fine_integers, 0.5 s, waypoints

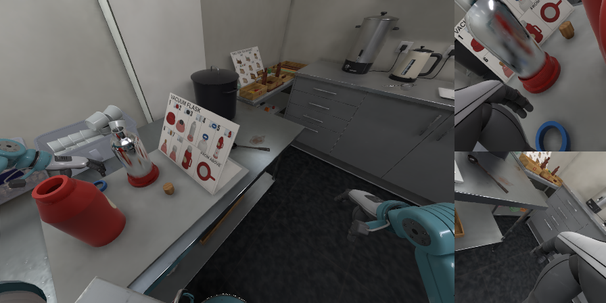R 428 -266 122, 0 0 -100, 100 0 0, 96, tips 15 -12 123, 21 106 124, 4 106 125. L 371 637 78, 0 0 -100, -84 55 0, 72, tips 15 -3 124, 21 -90 125, 4 -90 125. Base. Head 14 43. Camera 146 21 574, 71 18 -68, 25 -97 0
42836,-26555,12244,-22208,-22221,0,9600,1502,-1200,12308,2122,10562,12426,404,10631,12533,37075,63654,7796,-14878,27614,25,7198,1511,-318,12436,2081,-9049,12550,372,-8984,12543,0,0,0,2509,7519

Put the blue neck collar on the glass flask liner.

42840,-26566,12233,-22210,-22221,3,9600,1500,-1198,12309,2123,10560,12426,403,10630,12534,36993,63735,2910,-14929,27699,-75,7171,1519,-327,12438,2076,-9044,12552,376,-9003,12545,-6,-4,2,2507,7520
